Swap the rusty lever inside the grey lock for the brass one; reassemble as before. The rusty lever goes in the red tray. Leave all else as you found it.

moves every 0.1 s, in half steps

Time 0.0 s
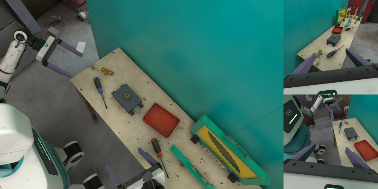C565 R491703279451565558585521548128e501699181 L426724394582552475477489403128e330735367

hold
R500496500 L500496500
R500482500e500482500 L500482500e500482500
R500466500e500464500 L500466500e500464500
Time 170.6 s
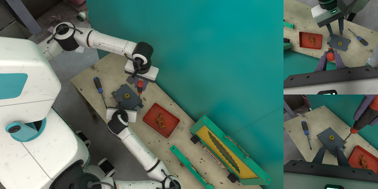C565 R489743350506579561599500490042e532703252 L506714360500600500411500545028e435656383

L501504501499612501500
L500504500500612500500
L499504499500612500500
L500504500500604500500
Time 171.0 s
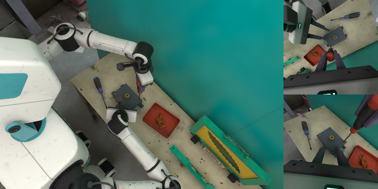C565 R489743350506579561599500490042e532703252 L507714360500600500473500596028e436656383

L500504500500566500500
L500504500500526500500
hold
hold
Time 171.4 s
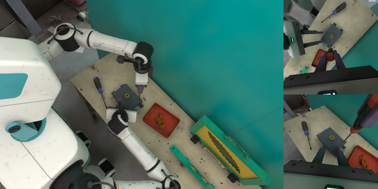C565 R489743350506579561599500490042e532703252 L507714360500600500502500600028e436656383

L500500500500492500500
L500496500500478500500
L500496500500444500500
L500496500500410500500
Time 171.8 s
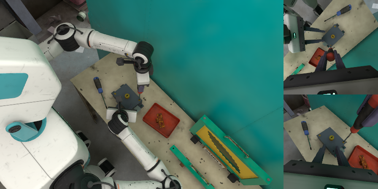C565 R489743350506579561599500490042e532703252 L507714360500600500481500598028e436656383

L500498500500394500500
L500500500500390500500
L500500500500390500500
L500500500500390500500
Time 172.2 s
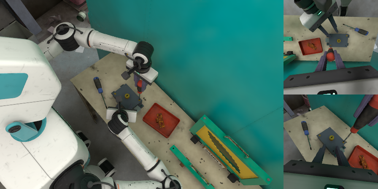C565 R489743350506579561599500490042e532703252 L507714361500600500415500553028e436655383

L500500500500390500500
L500500500500390500500
L500498500500390500500
L500498500500390500500
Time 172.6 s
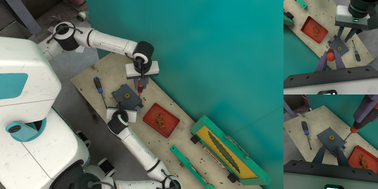C565 R489743350506579561599500490042e532703252 L507713361499600500404499474028e436655383

L500500500500390500500
L500500500501388499500
L500500500501388499500
L500500500500390500500
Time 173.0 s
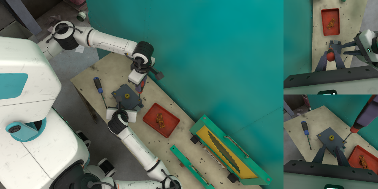C565 R489743350506579561599500490042e532703252 L506713360500600500455500411028e435654383

L500500500500390500500
L500500500500398500500
L499504499500436500500
L500508500500484500500
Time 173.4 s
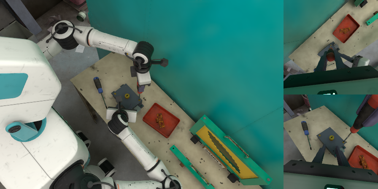C565 R489743350506579561599500490042e532703252 L507714360500600500522500402028e435653383

L500506500500540500500
L500506500500584500500
L500504500500604500500
L500504500500600500500
